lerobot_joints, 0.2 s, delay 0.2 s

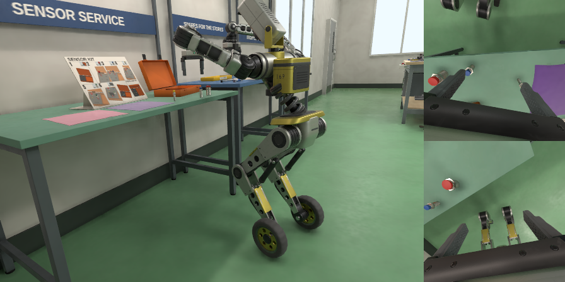R joints 128 20 -97 87 -55 98 -112, 401 -48 1012, 0 0 -100, 0 -100 0, 110. L joints 137 52 -116 102 -60 97 -135, 404 254 970, 0 0 -100, 0 100 0, 110. Torso joints 238. Base. Camera -855 1157 1011, 75 -60 -28, -64 -77 -5
{"right_j1.pos": 128.0, "right_j2.pos": 19.6, "right_j3.pos": -96.7, "right_j4.pos": 86.6, "right_j5.pos": -54.6, "right_j6.pos": 98.4, "right_j7.pos": -112.4, "right_grip.pos": 100, "left_j1.pos": 137.3, "left_j2.pos": 51.6, "left_j3.pos": -115.8, "left_j4.pos": 101.6, "left_j5.pos": -60.3, "left_j6.pos": 97.3, "left_j7.pos": -134.6, "left_grip.pos": 100, "t1.pos": 238.2, "forward.pos": 0.0, "left.pos": 0.0, "turn_left.pos": 0.0}

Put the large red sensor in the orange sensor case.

{"right_j1.pos": 127.1, "right_j2.pos": 17.5, "right_j3.pos": -96.6, "right_j4.pos": 87.4, "right_j5.pos": -58.8, "right_j6.pos": 94.6, "right_j7.pos": -113.5, "right_grip.pos": 68, "left_j1.pos": 137.3, "left_j2.pos": 51.6, "left_j3.pos": -115.8, "left_j4.pos": 101.6, "left_j5.pos": -60.3, "left_j6.pos": 97.3, "left_j7.pos": -134.6, "left_grip.pos": 100, "t1.pos": 238.2, "forward.pos": 0.0, "left.pos": 0.0, "turn_left.pos": 0.0}
